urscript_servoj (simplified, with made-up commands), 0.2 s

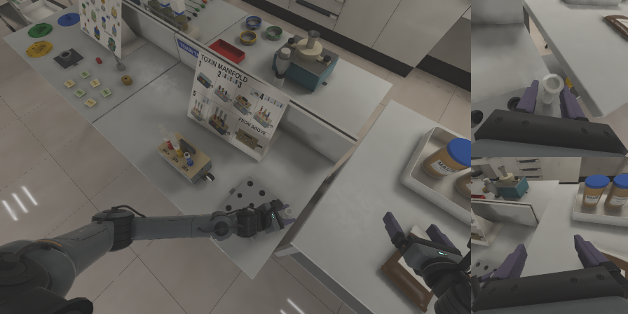R joints 94 81 -122 128 -9 -35 -86, 512 -307 279, 80 17 -58, 21 -98 0, 94. L joints 14 23 -63 92 3 -29 -151, 459 -51 43, 61 -54 -58, -66 -75 0, 43. Torso joints 762. Base. Head 29 63. Camera 215 31 836, 40 22 -89, 49 -87 0
right: servoj([1.6414, 1.4215, -2.1283, 2.2420, -0.1546, -0.6084, -1.5044])
right: rq_move(0)
left: servoj([0.2477, 0.3954, -1.0926, 1.6137, 0.0503, -0.5020, -2.6325])
left: rq_move(137)
set_torso([0.762])
set_base([0.000, 0.000, 0.0000])
set_head([0.5137, 1.0966])

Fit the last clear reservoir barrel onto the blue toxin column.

left: servoj([0.2504, 0.3942, -1.0925, 1.6157, 0.0454, -0.5142, -2.6317])
left: rq_move(205)
set_head([0.5155, 1.0971])
